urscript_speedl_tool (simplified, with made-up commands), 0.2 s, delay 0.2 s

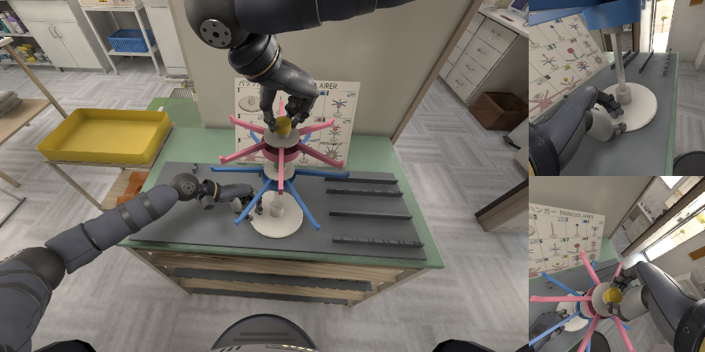R 37 260 347, 0 100 1, 87 0 50, 24, tips 15 24 124, 24 64 126, 5 64 125, -11 43 56, -22 42 51. L -31 588 331, 44 85 -28, -74 17 -65, 14, tips 16 -30 124, 23 -59 125, 6 -59 124, -10 -41 61, -22 -40 55. Base. Head 0 51. Camera 628, 0 78 63, 100 0 0

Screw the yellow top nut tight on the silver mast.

right: speedl(in_tool([0.000, 0.000, 0.000, 0.00, 0.00, 0.00]), a=5)
right: rq_move(179)
right: set_thumb([-0.001, -0.032, 0.000])
right: set_index([0.002, 0.023, 0.001])
right: set_middle([0.000, 0.024, 0.002])
right: set_ring([0.000, 0.000, 0.000])
right: set_little([0.000, 0.000, 0.000])
left: speedl(in_tool([0.000, 0.000, 0.000, 0.00, 0.00, 0.00]), a=5)
left: rq_move(254)
left: set_thumb([0.000, 0.000, 0.000])
left: set_index([0.000, 0.000, 0.000])
left: set_middle([0.000, 0.000, 0.000])
left: set_ring([0.000, 0.000, 0.000])
left: set_little([0.000, 0.000, 0.000])
set_base([0.000, 0.000, 0.00])
set_head([0.00, 0.00])
